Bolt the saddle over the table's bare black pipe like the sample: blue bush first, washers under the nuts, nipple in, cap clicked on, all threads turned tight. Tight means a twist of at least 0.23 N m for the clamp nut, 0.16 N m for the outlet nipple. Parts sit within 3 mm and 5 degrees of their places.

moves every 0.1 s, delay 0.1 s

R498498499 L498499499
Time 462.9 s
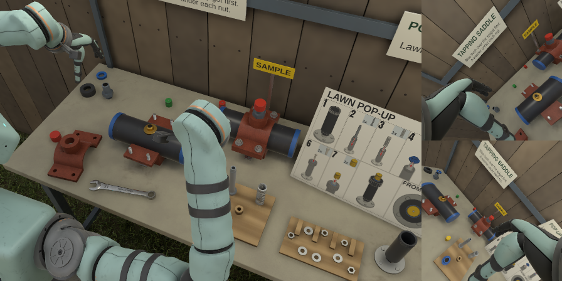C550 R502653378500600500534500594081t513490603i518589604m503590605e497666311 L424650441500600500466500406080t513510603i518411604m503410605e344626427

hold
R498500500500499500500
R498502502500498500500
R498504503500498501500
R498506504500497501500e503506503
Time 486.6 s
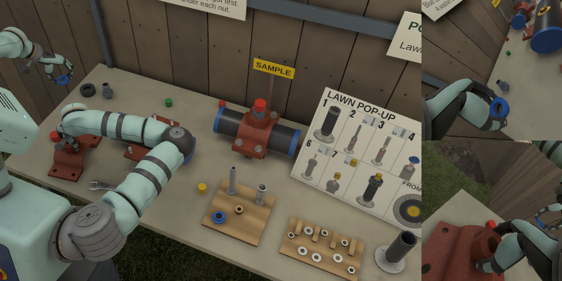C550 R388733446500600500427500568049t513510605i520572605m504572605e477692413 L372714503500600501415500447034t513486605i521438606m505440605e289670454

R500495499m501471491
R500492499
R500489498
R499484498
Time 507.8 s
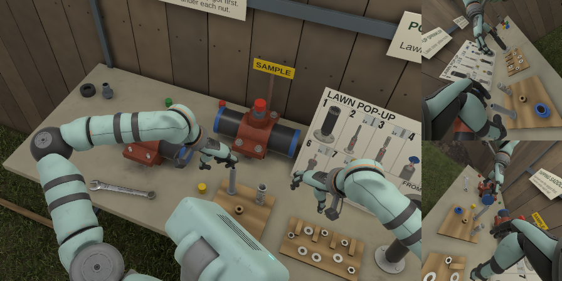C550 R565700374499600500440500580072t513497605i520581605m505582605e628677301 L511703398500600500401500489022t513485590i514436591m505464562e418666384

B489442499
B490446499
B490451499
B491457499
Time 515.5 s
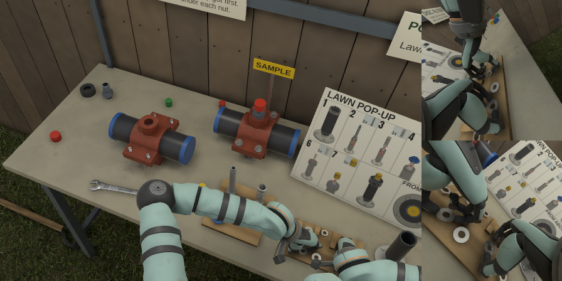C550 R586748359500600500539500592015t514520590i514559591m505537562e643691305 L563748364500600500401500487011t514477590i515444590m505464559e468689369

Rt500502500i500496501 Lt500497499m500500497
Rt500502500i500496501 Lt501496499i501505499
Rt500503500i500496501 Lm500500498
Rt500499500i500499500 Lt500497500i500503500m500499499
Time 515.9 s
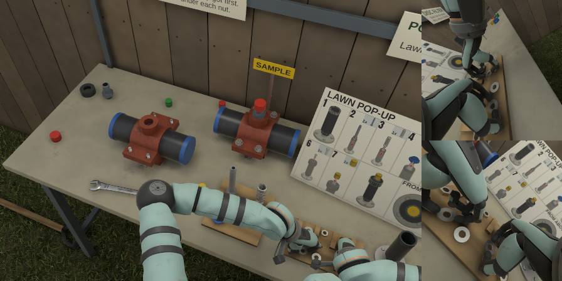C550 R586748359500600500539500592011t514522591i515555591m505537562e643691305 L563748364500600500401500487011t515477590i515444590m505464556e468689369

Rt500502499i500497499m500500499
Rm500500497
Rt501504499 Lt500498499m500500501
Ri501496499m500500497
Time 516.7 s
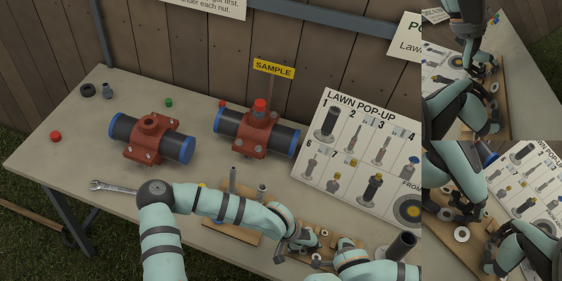C550 R586748359500600499539500592011t515522591i515555591m505537557e643691305 L562748364500600500401500487011t514477590i514444591m505463556e468688369

R500496499t500508497i501492497m500500498 L500495499t500497500i501504499m500500501
R500494499 L500494499
R500492498i501492497m500501498 L500492499t500496499i501505498
R499489498501499500500 L501489500500501500500t500494498m500500499e502492500
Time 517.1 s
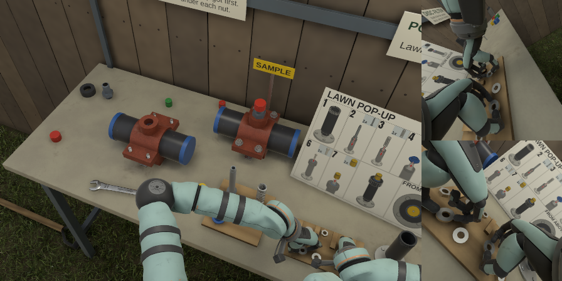C550 R586746359500600499539501592011t514522591i515554592m505537554e644689305 L562746364500600500401500487011t514477591i515445591m505463557e467687369

R498485496501491500500 L506482506500504500500i501506498m500500498e505488501
R497482493500482500500 L511473512500508500500t501493497
R497478492500476500500 L516466517500511500500t501492497i501507497m500500498
R496474491500473501500 L519461520501512500500
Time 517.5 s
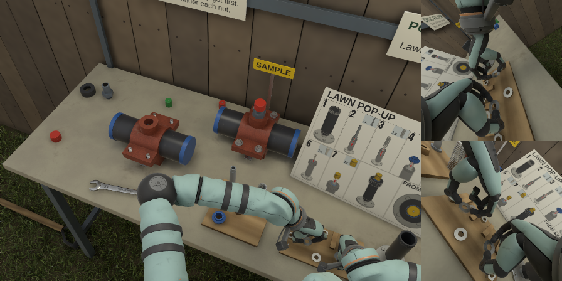C550 R585738357500600500516500599011t514522591i515554592m505538553e648687301 L567735369500600500400500498011t514477591i515444591m505463555e471681370

R496472490500471501500 L520458521501513499500
R495472489500470500500 L519459521500513499500i501508497m500499499
R495472489500469500500 L517462520500512500500
R495472490499469500500 L516464518500511500500
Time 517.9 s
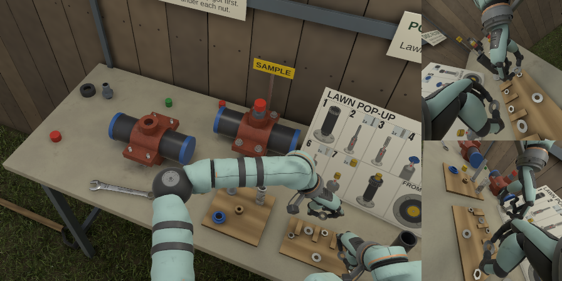C550 R583727352500600500471500596011t514522591i515554592m505538553e654683293 L575718379500600500402500517011t514477591i514445592m505462554e481677371

R495472490499469500500 L515468516500510500500
R495472490500470501500e504500493 L512473514501508500500
R495472490500471501500e502502497 L509477511501507500500
R495474490500471500500 L507481508500505500500
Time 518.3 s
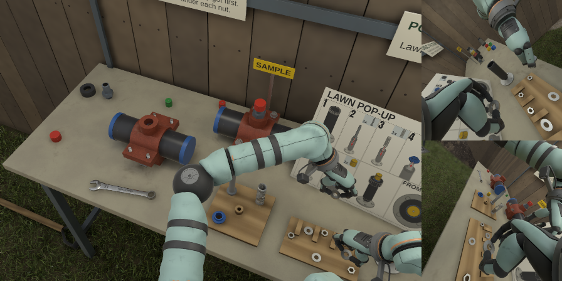C550 R581716349500600500436500577011t514522591i515554592m505538553e656682290 L580707386500600500404500529011t514477591i514445592m505462553e490675370

R495477492500474500500 L504489504500503500500
R496481494499480500500
R497488496499488500500
hold
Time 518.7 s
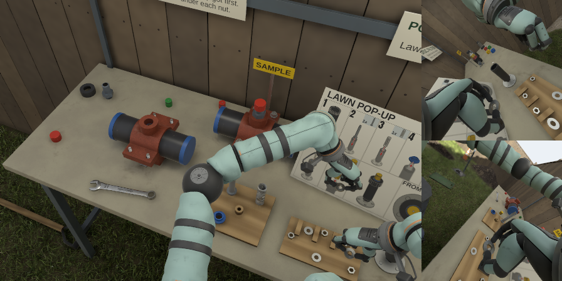C550 R580707346500600500413500549011t514522591i515554592m505538553e655680291 L582703387500600500406500534011t514477591i514445592m505462553e495673370

L499499499
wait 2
R500499499
hold
L499499500
hold
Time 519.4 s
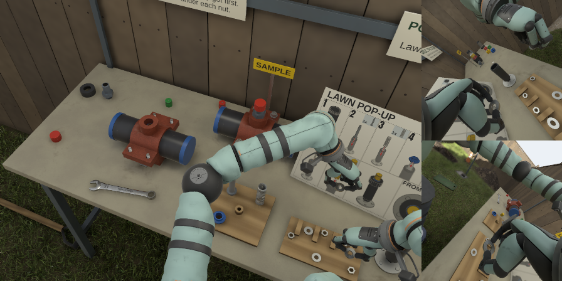C550 R580707346500600499413500549011t514522591i515554592m505538553e655680291 L582703387500600500406500533011t514477591i514445592m505462553e495673370

hold
hold
B500502500
B501506500
L498498499 B503513500
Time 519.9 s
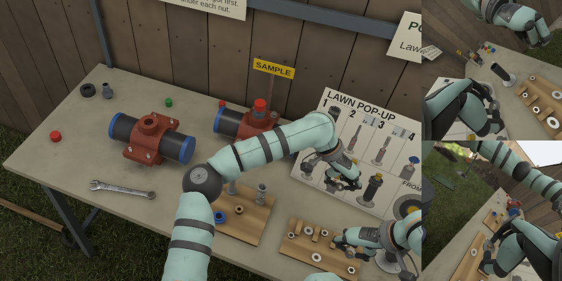C550 R580707346500600500413500549011t514522591i515554592m505538553e654680292 L582704388500600500406500533011t514477591i514445592m505462553e494673370

B504521501
B505528501
B506534501
B508540501
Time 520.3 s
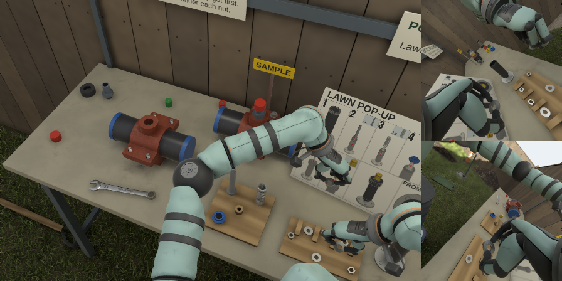C550 R571707352500600499413500549011t514522591i515554592m505538553e644680299 L573704394500600500406500533011t514477591i514445592m505462553e484673377

B509545501
B509551501
B510556502
B511560502
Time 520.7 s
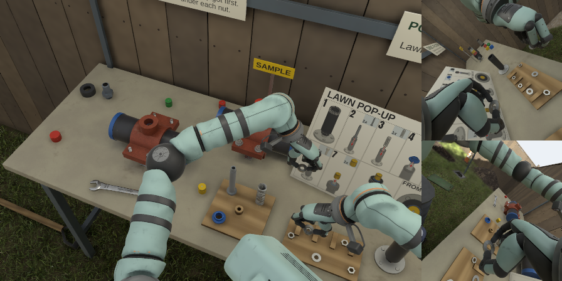C550 R556707362500600500413500549011t514522591i515554592m505538553e631681308 L558704404500600500406500533011t514477591i514445592m505462553e470673386

B512563502
B512567502
B513567502
B513569502
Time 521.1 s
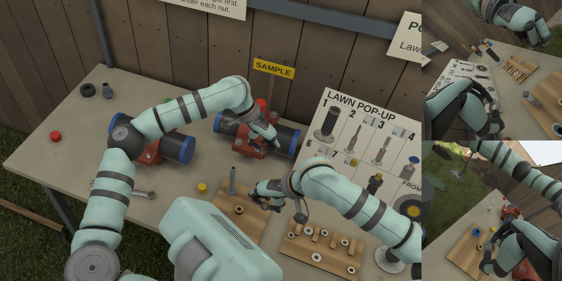C550 R528707380500600499412500548011t514522591i515554592m505538553e601681329 L530704422500600500405500532011t514477591i514445592m505462553e440674405

B513570502
B513570502
B513569503
L500499499 B512567502
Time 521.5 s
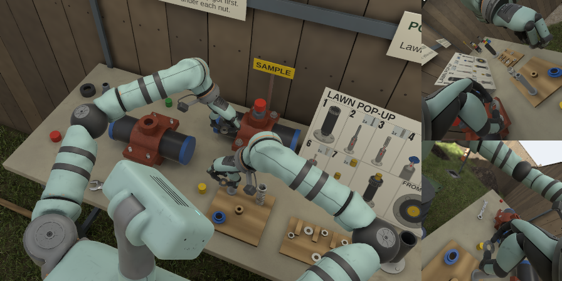C550 R501707398500600500412500547011t514522591i515554592m505538553e575680347 L502703440500600500405500532011t514477591i514445592m505462553e413673422

B512565502
B512562502
B511559502
B510555501
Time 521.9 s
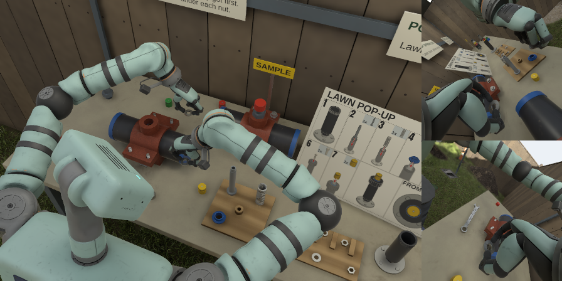C550 R476707414500600499412500547011t514522591i515554592m505538553e551680363 L477704456500600500405500531011t514477591i514445592m505462553e388673437

B509549501
B508544502
B507538502
B506532501
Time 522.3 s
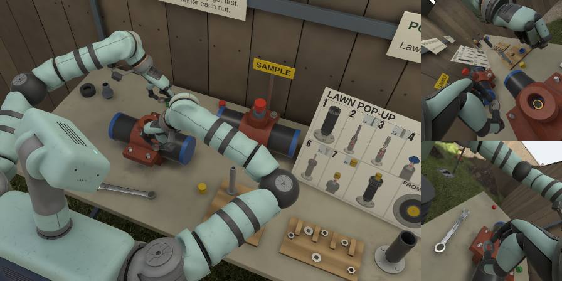C550 R459707425500600499411500546011t514522591i515554592m505538553e537680372 L460704467500600500405500531011t514477591i514445592m505462553e374673446

B505526500
B504519500
B502512500
hold
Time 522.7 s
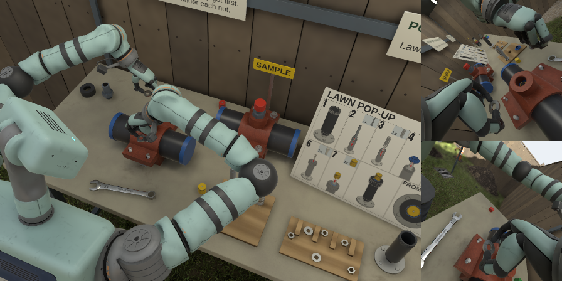C550 R448707432500600499411501546011t514522591i515554592m505538553e526680379 L449704474500600500405500531011t514477591i514445592m505462553e363673453

hold
hold
Lt500492497i502508496m500500499
hold
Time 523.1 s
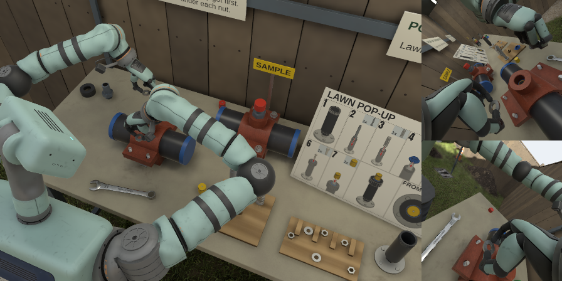C550 R449707431500600500411500546011t514522591i515554592m505538553e526680379 L449703473500600500405500531011t514477591i514445592m505462553e363673453

hold
hold
hold
R502509499 L503512499
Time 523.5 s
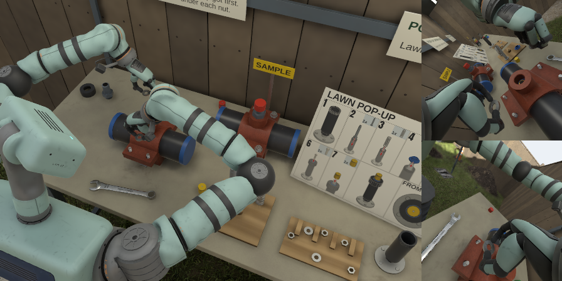C550 R448707432500600499411500546011t514522591i515554592m505538553e526680379 L449704474500600500405500531011t514477591i515445592m505462553e363673453

R505520500 L505526500
R506523500500501500500 L506530500
R505520500 L506528500
R504517499 L505524499
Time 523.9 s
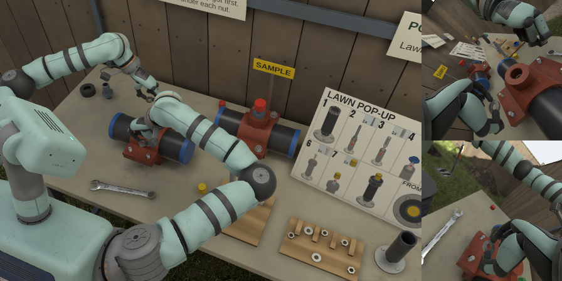C550 R451716432500600499412500547011t514522591i515554592m505538553e527686377 L451715474500600500405500531011t514477591i515445592m505462553e364681454

R502513499 L503518499
R501507499 L501509499
hold
hold
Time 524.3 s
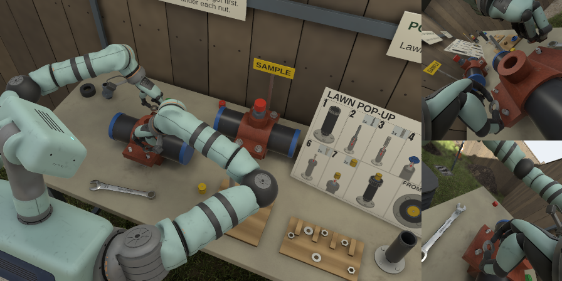C550 R452721432500600500412500547011t514522591i515554592m505538553e528689376 L453722474500600500405500531011t514477591i515445592m505462553e365684454

L499498499500501500500
hold
hold
hold
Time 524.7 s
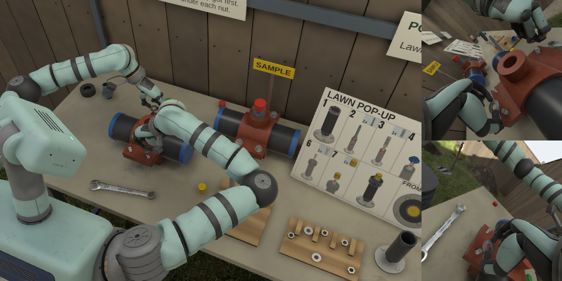C550 R452721432500600500412500547011t514522591i515554592m505538553e528689376 L453722474500600500405500531011t514477591i515445592m505462553e366684454

hold
hold
R498499499
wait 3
R500504500501500500500 L499504499
R500510499 L498510498
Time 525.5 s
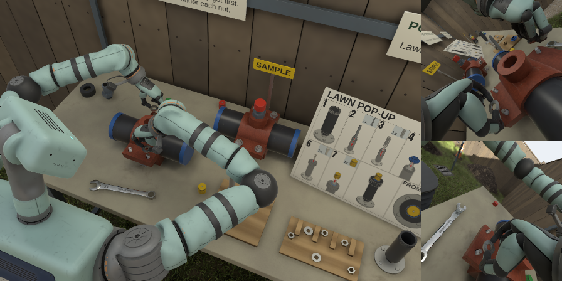C550 R452721432500600500412500547011t514522591i515554592m505538553e528690376 L453722474500600500405500531011t514477591i515445592m505462553e366684454

R499512499 L498512498501500499500
R499511499 L499511499
R499510500 L499510499
R499509499 L499508499
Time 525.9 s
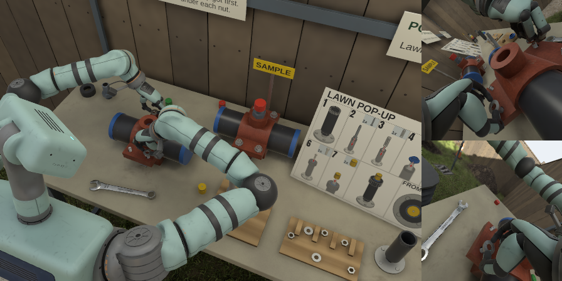C550 R451727432500600500412500547011t514522591i515554592m505538553e528693376 L453727474501600501405500531011t514477591i515445592m505462553e364688454

R500507499 L499507499
R500505499 L500505499
L499502499
hold
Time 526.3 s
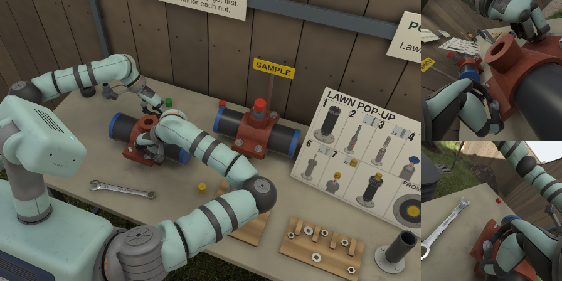C550 R452730432500600500412500547011t514523591i515554592m505538553e528695376 L453731474501600501405500531011t514477591i515445591m505462553e364689454

hold
hold
hold
Rt501504499i501495498 Lt501496499i500504499
Rt500501500i500499500 Lt500500501i500501500
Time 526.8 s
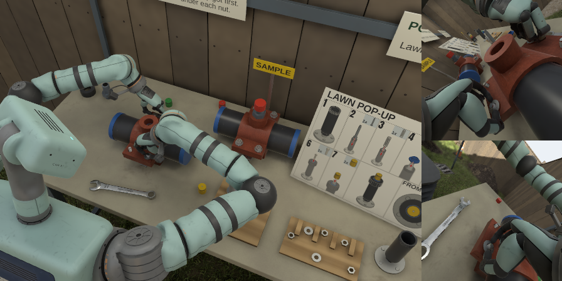C550 R452730432500600500412500547011t514523591i514554592m505538553e528695376 L453731474501600501405500531011t514477591i515445591m505462553e364689454

Rt500499500i500501500 Lt500501500i500499500
Rt500498500i500502500 Lt500502500i500498500
Rt500497500i500503500 Lt500503500i500497500
Rt500496500i499505500m500499504 Lt500504500i500496500
